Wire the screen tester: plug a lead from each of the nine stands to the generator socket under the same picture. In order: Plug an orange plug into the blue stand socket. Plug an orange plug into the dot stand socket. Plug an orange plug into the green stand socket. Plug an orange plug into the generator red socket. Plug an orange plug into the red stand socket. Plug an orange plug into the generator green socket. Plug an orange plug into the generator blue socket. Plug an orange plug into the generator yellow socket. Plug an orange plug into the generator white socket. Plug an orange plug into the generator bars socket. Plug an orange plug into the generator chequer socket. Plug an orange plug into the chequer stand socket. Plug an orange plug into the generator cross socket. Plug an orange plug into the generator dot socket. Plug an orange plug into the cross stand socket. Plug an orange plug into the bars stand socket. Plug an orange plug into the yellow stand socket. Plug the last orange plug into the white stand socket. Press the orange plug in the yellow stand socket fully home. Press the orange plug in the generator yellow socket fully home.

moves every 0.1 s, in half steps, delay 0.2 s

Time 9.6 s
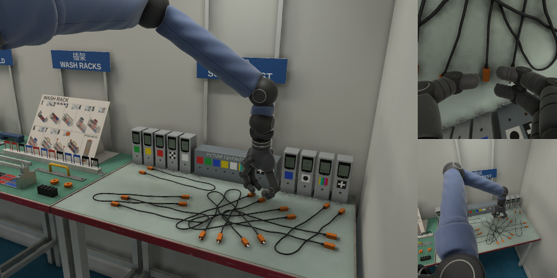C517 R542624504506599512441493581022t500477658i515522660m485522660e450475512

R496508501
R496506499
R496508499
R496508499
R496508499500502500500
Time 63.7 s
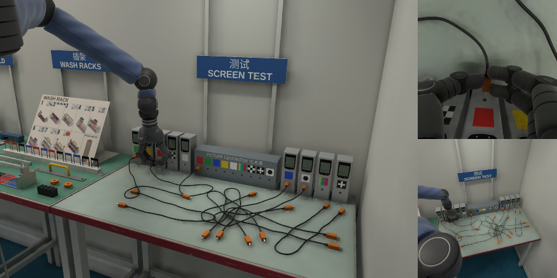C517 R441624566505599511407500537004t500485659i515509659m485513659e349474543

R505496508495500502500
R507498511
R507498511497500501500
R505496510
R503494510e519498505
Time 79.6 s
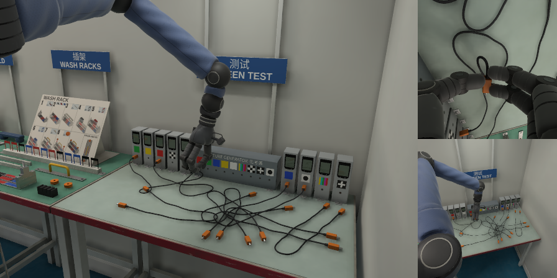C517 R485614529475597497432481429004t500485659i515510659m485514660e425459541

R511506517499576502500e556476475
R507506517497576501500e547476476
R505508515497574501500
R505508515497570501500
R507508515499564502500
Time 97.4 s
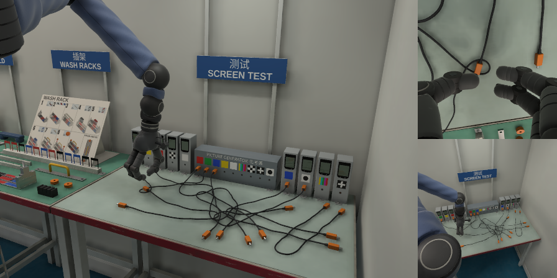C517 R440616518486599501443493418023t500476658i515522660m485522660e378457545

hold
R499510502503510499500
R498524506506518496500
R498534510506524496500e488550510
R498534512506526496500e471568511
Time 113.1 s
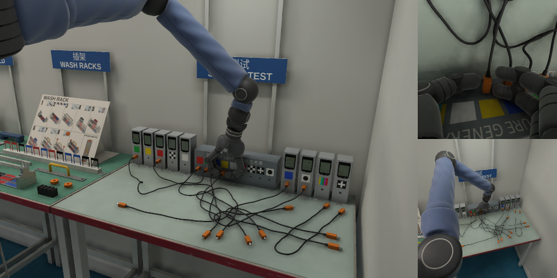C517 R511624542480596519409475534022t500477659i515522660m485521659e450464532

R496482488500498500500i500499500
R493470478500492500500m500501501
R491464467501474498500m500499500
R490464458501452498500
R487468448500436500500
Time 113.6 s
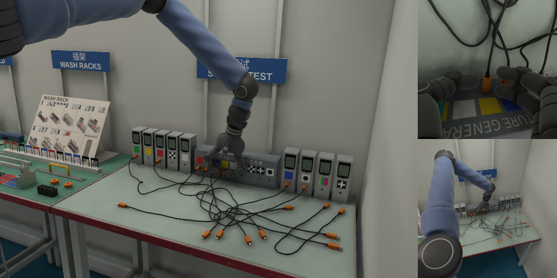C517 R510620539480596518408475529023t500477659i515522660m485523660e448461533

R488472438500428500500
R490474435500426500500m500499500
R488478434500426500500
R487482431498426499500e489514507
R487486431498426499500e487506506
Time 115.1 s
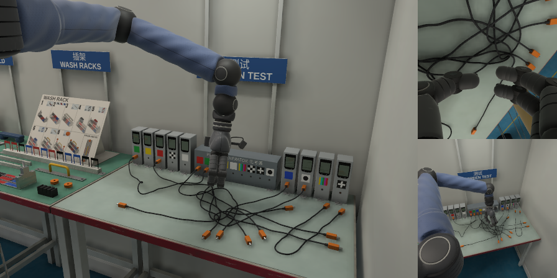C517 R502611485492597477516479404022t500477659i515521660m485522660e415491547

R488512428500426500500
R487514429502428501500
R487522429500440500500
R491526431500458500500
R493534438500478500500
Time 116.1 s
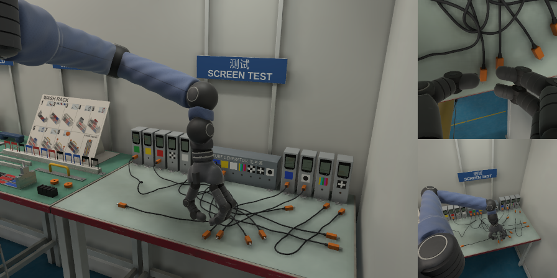C517 R498625454511597479582480447022t500477659i515521660m485522660e413519544

hold
hold
R497510497
R495520496499500502500
R495524496
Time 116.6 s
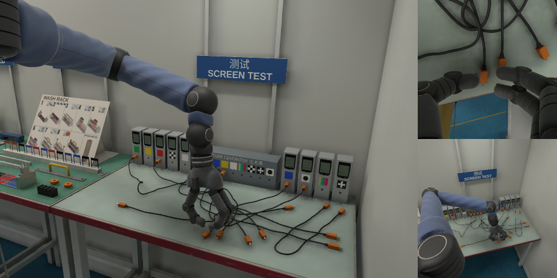C517 R498626454511597479582479447022t500477659i515521660m485522660e413520544

R498522499
R498514499
Ri500501501
R489502502i500502502
R480502508
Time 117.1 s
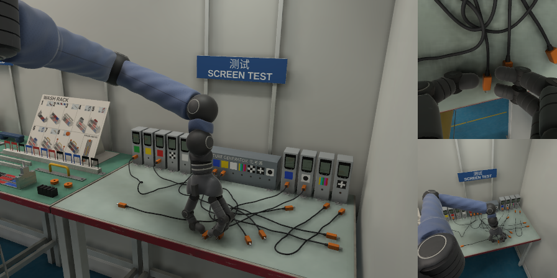C517 R498632454510597479582480447022t500477659i515520658m485522660e412524543

R474500514499500502500i500503502
R471500515502500505500i500501501e492484504
R477502511508500513500
R485504505514500520500i500499500
R493502502511500517500
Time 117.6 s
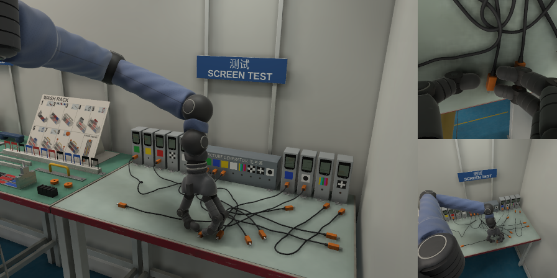C517 R493632456509597479583481447022t500478658i515522661m485522660e408522544

R496502501i500499499
hold
Rm500498501
Ri500498500m500498501
Rt500504500i500500501m500501500
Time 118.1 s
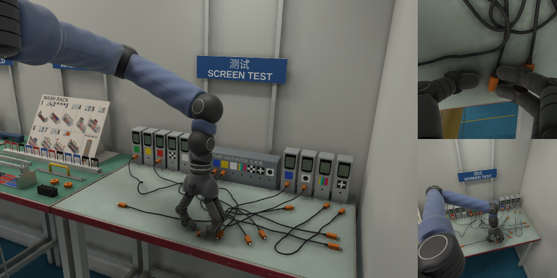C517 R491633458499599486584493446023t500477659i515522660m485522660e419517543

Ri500501500
hold
Rt500503501
hold
Rt500503501
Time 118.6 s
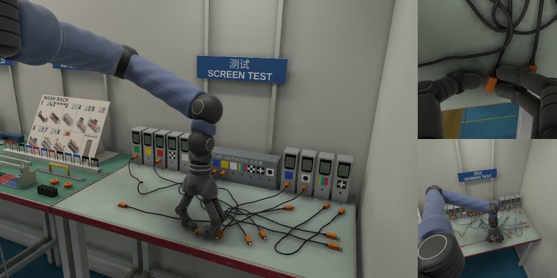C517 R491633458499599486584493446019t500481658i515522659m485523660e420517543

Rt500503500
hold
Rt500502500
Rt500502500
hold
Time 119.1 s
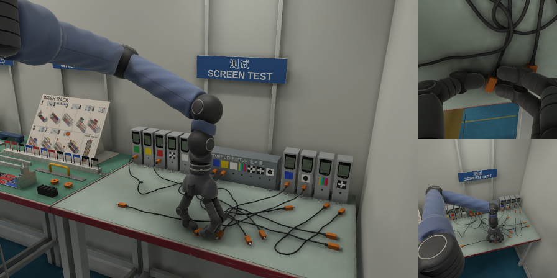C517 R491633458499599486584494446016t500485658i515523659m485523660e420517543

Rt500502500
hold
Rt500502500
hold
Rt500502500
hold
Rt500502500
hold
Rt500502500
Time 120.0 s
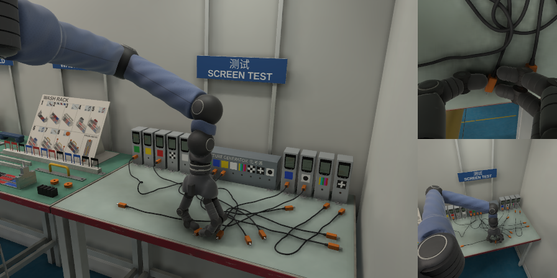C517 R491633458499599486584493446011t500489658i515523659m485523660e420517543

hold
Rt500499500
Rt500502497i500496499m500495498
Rt500509493i500490496m500489495
Rt500515488i500485493m500484492
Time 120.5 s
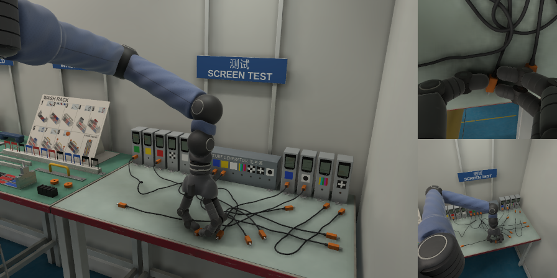C517 R491633458499599486584493446010t500490658i515523659m485523660e420517543

Rt500515489
hold
Ri500489495
Rt500515489
Rm500485494
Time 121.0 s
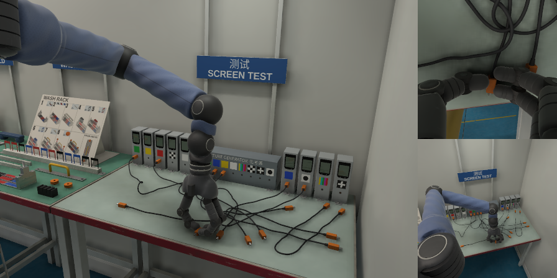C517 R491633458499599486584493446005t500491657i515518658m485520659e420517543

hold
hold
hold
R498494499
R498482499e514464503
R498466499500502500500e523430506
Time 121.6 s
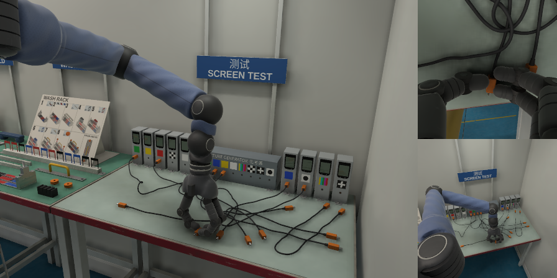C517 R491633458499599486584493446005t500491657i515518658m485520659e420517543

R501450504500510500500e519430505
R503442510498524499500e506438506
R506440519496544499500e502440505
R509440527496562499500
R513446534496570499500
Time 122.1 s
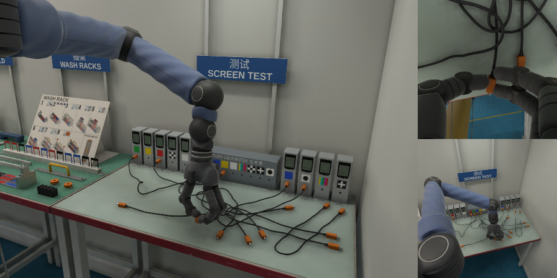C517 R492620461497599485572492431005t500491657i515518658m485520659e423499545

R515452541496572501500
R517458548494570500500
R518464551494570498500
R519472554496572499500
R520478556496572499500
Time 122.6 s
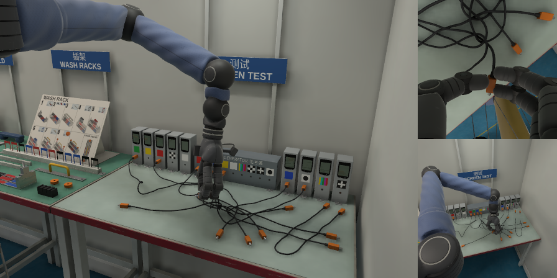C517 R496608473488598486515488402005t500491657i515518658m485520659e426481544

R521486559496570499500e533450484
R521490561496572499500e539450480
R521494559498572499500
R521498559499572502500
R520502556499572504500
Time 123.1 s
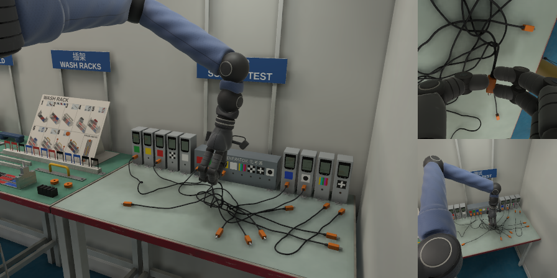C517 R502605490480598493450484415005t500491657i515518658m485520659e435467539

R522506557499572504500
R520510556501570503500
R520512556501572503500
R519516554499572504500
R519518554499572504500e537494479
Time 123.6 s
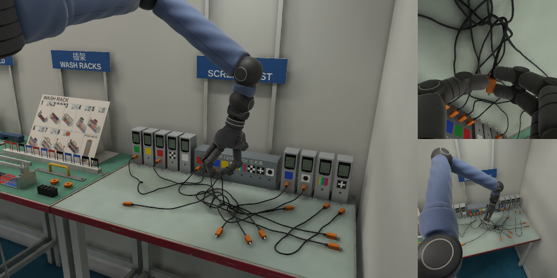C517 R508608506476597507409480465005t500491657i515518658m485520659e448458532

R521520554499570502500e531502484
R519524554501568503500e528506487
R519528554501554503500e527512489
R520532552500536500500e524520492
R520534550500516500500
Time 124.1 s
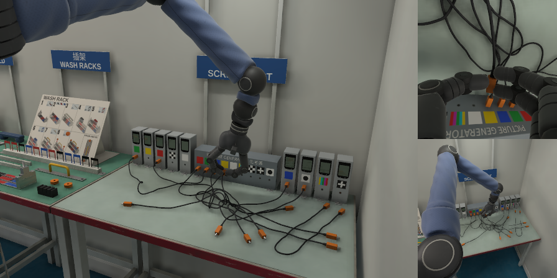C517 R514615522480596519406476525005t500491657i515518658m485520659e455457528

R516532544501504498500
R512524532
R507516522
R504506508
R499500502
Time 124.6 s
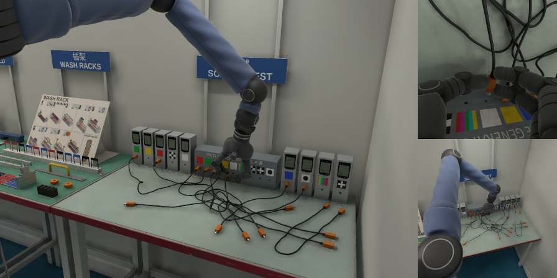C517 R518624533482596520408476531005t500491657i515518658m485520659e458462528

hold
R499496497
hold
R499496497500502500500
hold
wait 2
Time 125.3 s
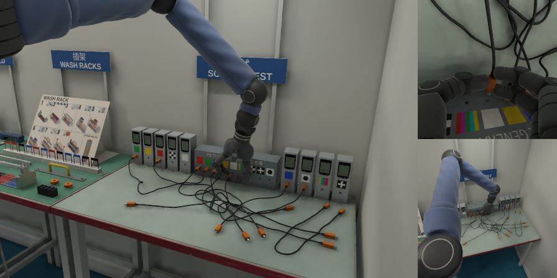C517 R518624533482596520408476532005t500491657i515518658m485520659e458463528

hold
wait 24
R501496504497498501500
R505496510497496503500
R507498511497496501500
R505498510
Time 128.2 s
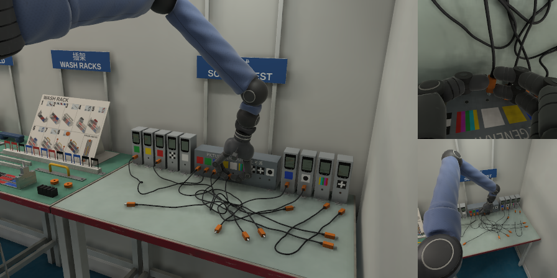C517 R519624535481596519408476531005t500491657i515518658m485520659e458463528

R503496510
R503496510500500500500
R504496508
R503496510
R502496511
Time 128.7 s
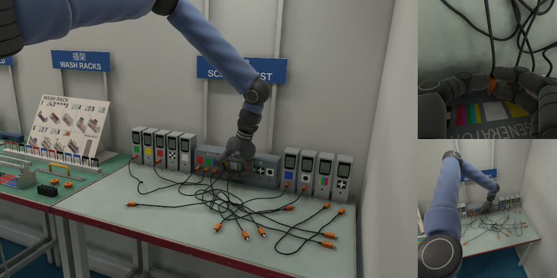C517 R520624537480596518408476530005t500491657i515518658m485520659e459464528

R504496512
R504496512
R502496511
R502496511
hold
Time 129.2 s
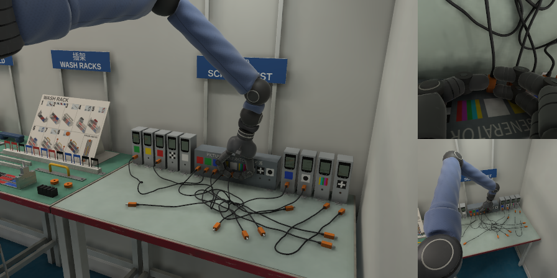C517 R521624539480596518408476530005t500491657i515518658m485520659e459465527

hold
R501496504
R498496499
R497496497
R498496495
hold
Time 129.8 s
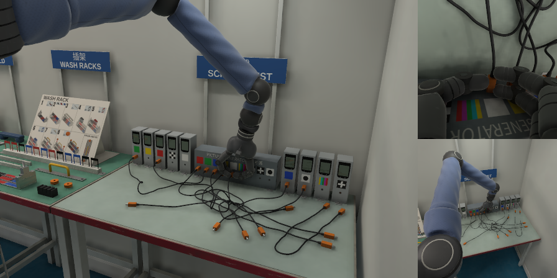C517 R521624539480596518408476530005t500491657i515518658m485520659e459464527

hold
R497496497
hold
R496496494
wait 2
R499496497
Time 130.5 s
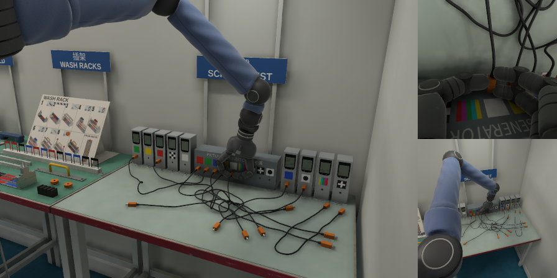C517 R521624539480596518408476530005t500491657i515518658m485520659e459464528

Rt500516489i500488495m500485493
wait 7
Rt500513491i500490496m500486494
Rt500502496i500496498m500493497
Rt500490501i500502501m500499500
Rt500486502i500504502m500502501
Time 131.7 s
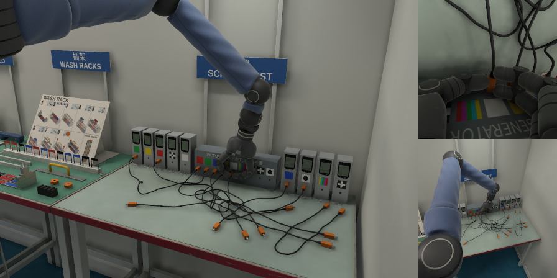C517 R521624539480596518408476530005t500491658i515517658m485520659e459464527

Rt500486502i500505502
Rt500493501m500502501
hold
Rt500501499
R496488492
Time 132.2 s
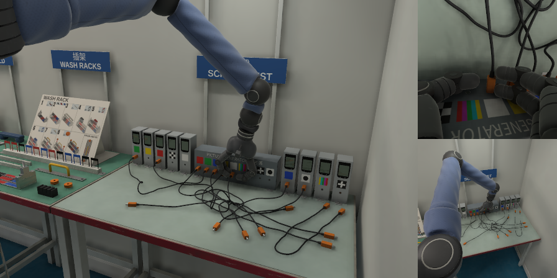C517 R521624538480596518408476530023t500476659i515521660m485522660e459464527

R497474480t500501500
R504462461498510499500
R514456443496528499500
R527458425496542499500m500499500
R538464412494552498500
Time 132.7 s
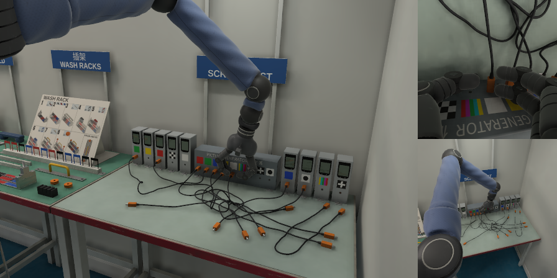C517 R522619533482597518410476536023t500477659i515522660m485522661e459458526

R547470404492556497500
R553476400492558497500
R555482401495558496500
R555488401493558495500
R556492403493558495500
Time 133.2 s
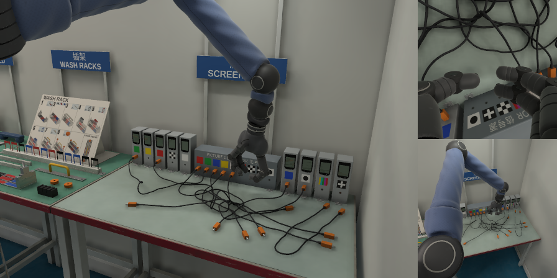C517 R535611508494598519438481576022t500477659i515522660m485521660e468449517

R556494403493558495500
R556496403492558497500
R559500402492558497500
R557506406493556495500
R560508405493558495500
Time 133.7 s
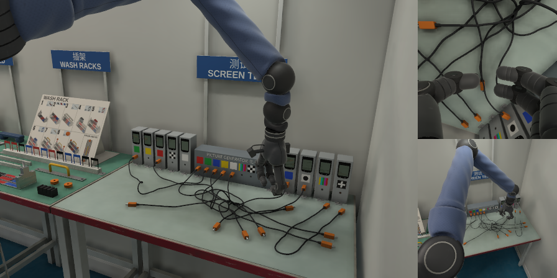C517 R551611482505599514488487598022t500477659i515522660m485521660e480447507

R559512407493558495500
R557518408493556495500
R555522413493544495500
R549526424497524497500
R540532438499508497500
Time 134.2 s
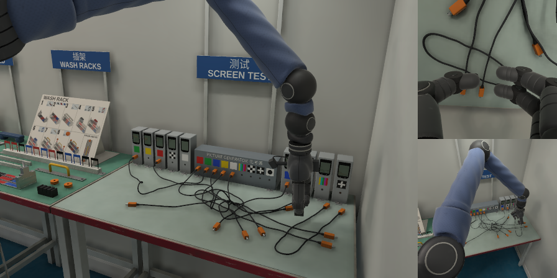C517 R568615457512599503539492592022t500477659i515522660m485521660e493452495

R528534451
R519532466
R509526482
R501518492
R499506497
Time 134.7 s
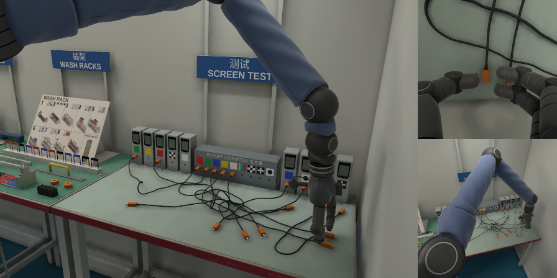C517 R577625444513599501545493589022t500477659i515522660m485521660e502460486

hold
hold
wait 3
R499498502
hold
R498496499
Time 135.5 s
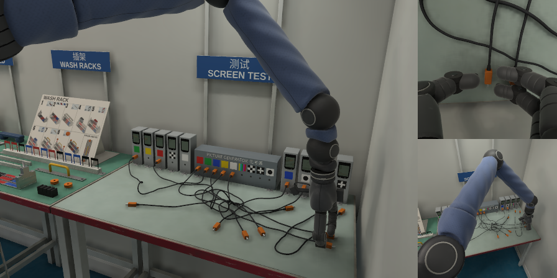C517 R577627444514599501545493589022t500477659i515522660m485521660e503461486

hold
hold
R498508499t500505500i500495500m500495500
R500520500
R501524498i500495500m500494500
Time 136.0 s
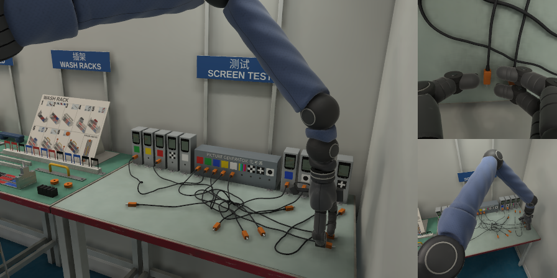C517 R577627444514599501545493589020t500478659i515521660m485521660e503461485

R499520497t500503500i500495500m500494500
R496510499t500503500i500495500m500494500
R496504499t500503500i500495500m500499500
Rt500498499i500495500
Ri500495500
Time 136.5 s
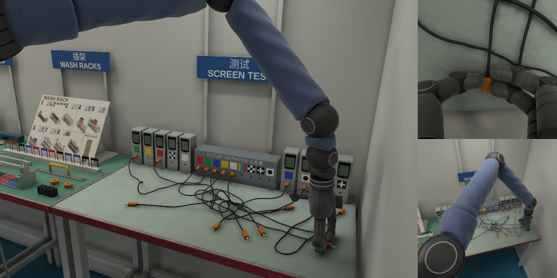C517 R578632444514599501545493589008t500483659i515513660m485514661e504464484

Rt500498500i500498500
Rt500508497i500496497m500494497
Rt500516492i500491494m500489494
Rt500520488i500486491m500484491
hold
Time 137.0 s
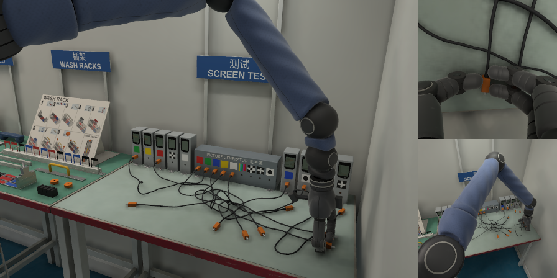C517 R578632444514599501545492589005t500484658i515510659m485513659e505464484

Rt500519488
hold
Ri500486492m500484492
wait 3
R498484499
R495466502
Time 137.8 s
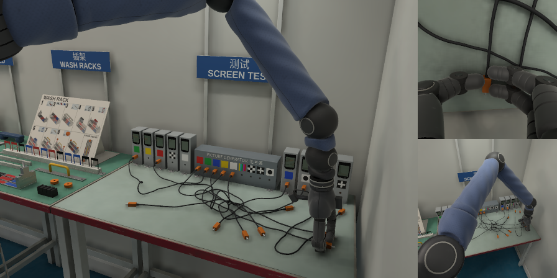C517 R578632444514599501545493589004t500485658i515509659m485513659e505464484

R486444510499494502500
R474428520500484500500e469470533
R456422539504466501500e459468543
R442426554506450502500
R432438565507442505500
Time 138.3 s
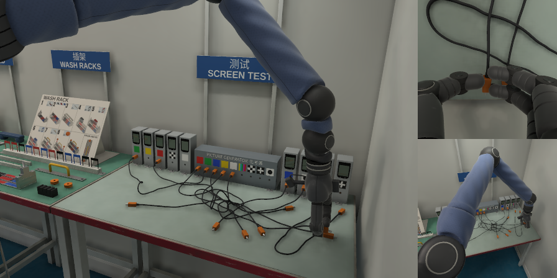C517 R572618450513599504533492594004t500485658i515509659m485513660e496455492

R427452572507440505500
R427466580507440505500
R425474584507440505500
R424482585507440505500
R426488588507440505500
